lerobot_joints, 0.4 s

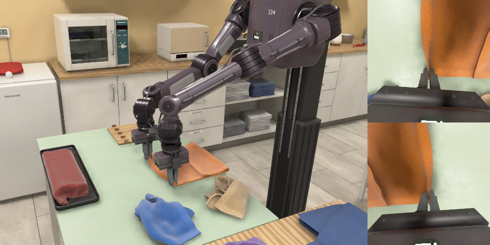R joints 39 -3 -14 37 -31 -76 -46, 585 -100 815, -5 0 -100, 100 -1 -5, 6. L joints 69 -2 -120 25 -60 17 36, 576 117 815, -5 0 -100, -100 1 5, 5. Torso joints 856. Base. Camera 1046 1099 1482, -43 -82 -38, -89 45 2
{"right_j1.pos": 38.9, "right_j2.pos": -3.4, "right_j3.pos": -14.3, "right_j4.pos": 37.0, "right_j5.pos": -30.9, "right_j6.pos": -76.1, "right_j7.pos": -46.3, "right_grip.pos": 5, "left_j1.pos": 68.9, "left_j2.pos": -2.2, "left_j3.pos": -120.3, "left_j4.pos": 24.8, "left_j5.pos": -59.8, "left_j6.pos": 17.0, "left_j7.pos": 36.3, "left_grip.pos": 4, "t1.pos": 856.4, "forward.pos": 0.0, "left.pos": 0.0, "turn_left.pos": 0.0}

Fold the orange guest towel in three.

{"right_j1.pos": 37.8, "right_j2.pos": -4.0, "right_j3.pos": -13.5, "right_j4.pos": 37.9, "right_j5.pos": -26.5, "right_j6.pos": -76.9, "right_j7.pos": -50.6, "right_grip.pos": 5, "left_j1.pos": 68.5, "left_j2.pos": -2.6, "left_j3.pos": -120.6, "left_j4.pos": 23.8, "left_j5.pos": -59.6, "left_j6.pos": 17.4, "left_j7.pos": 36.5, "left_grip.pos": 5, "t1.pos": 856.3, "forward.pos": -0.1, "left.pos": 0.0, "turn_left.pos": 0.0}
